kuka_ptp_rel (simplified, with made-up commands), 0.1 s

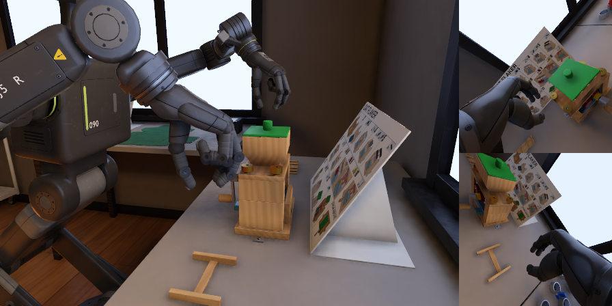R joints 70 65 -39 105 85 -82 1, 495 -316 223, 0 0 -100, 84 54 0, 27, tips 15 26 125, 24 68 126, 6 68 125, -10 40 66, -21 39 60. L joints 117 41 -91 104 80 -74 50, 525 117 277, 1 1 -100, -96 28 -1, 32, tips 15 -23 125, 24 -70 125, 6 -70 125, -10 -40 66, -21 -39 59. Torso joints 229. Base. Camera 640 -703 377, -26 93 -28, 97 26 -2

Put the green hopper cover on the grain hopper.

R: GRIP(27.1)
L: PTP_REL {A1 -1.15, A2 4.37, A3 0.59, A4 0.92, A5 1.55, A6 1.42, A7 -6.17}
L: GRIP(32.1)
